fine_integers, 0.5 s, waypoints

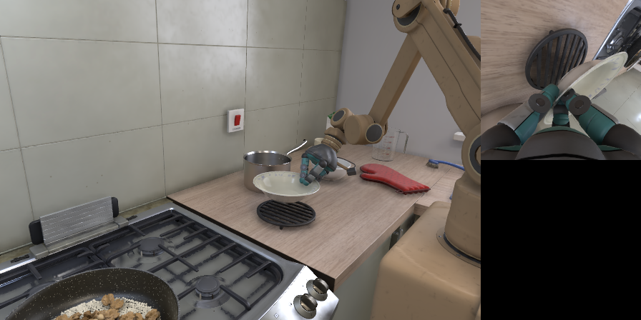R 509 -153 109, 20 60 -78, 24 74 63, 0, tips 0 -14 121, 8 4 119, -7 4 119. Camera 11 700 478, 64 -70 -30, -73 -68 2
50897,-15292,10861,4536,28224,10029,14,0,-1417,12146,755,436,11872,-738,426,11861

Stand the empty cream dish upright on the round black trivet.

50753,-16131,9128,4789,27938,10305,2000,0,1588,9637,-2021,-1150,8288,1945,-1164,8272
